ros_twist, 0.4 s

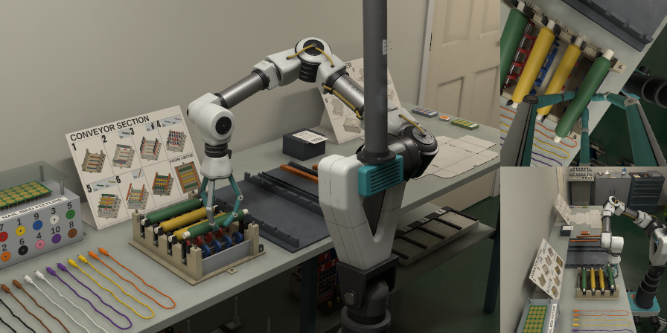R 399 153 122, 0 -1 -100, -100 0 0, 31, tips 0 -26 200, 16 13 198, -16 13 198. Base. Camera -959 1252 1033, 69 -61 -39, -66 -75 1

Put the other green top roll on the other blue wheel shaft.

twist: {linear: {x: 0.001, y: 0.000, z: -0.004}, angular: {x: 0.00, y: 0.00, z: 0.00}}
gripper: {position: 0.016}
thumb: {thumb_x: 0.000, thumb_y: 0.000, thumb_z: 0.000}
index: {index_x: 0.000, index_y: 0.000, index_z: 0.000}
middle: {middle_x: 0.000, middle_y: 0.000, middle_z: 0.000}
cmd_vel: {linear: {x: 0.000, y: 0.000}, angular: {z: 0.000}}
